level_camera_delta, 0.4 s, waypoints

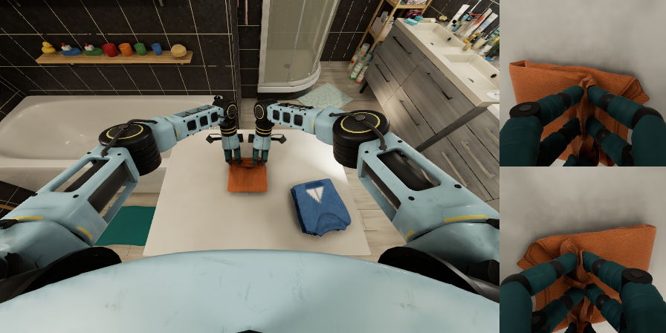R 38 600 369, -9 94 -33, 0 -33 -94, 0, tips 18 -11 129, 19 4 131, -19 9 133, -19 -5 131. L -65 600 371, 9 94 -33, 0 34 94, 0, tips 18 11 130, 19 -6 131, -19 -7 132, -19 10 132. Base. Head 0 60. Camera 656, 0 87 50, 100 0 0

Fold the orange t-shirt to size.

R500513503499500500501t500527484i500461465m500456464r500541465 L500513504499500500499t500472483i500540466m500543463r500457465 B501501500
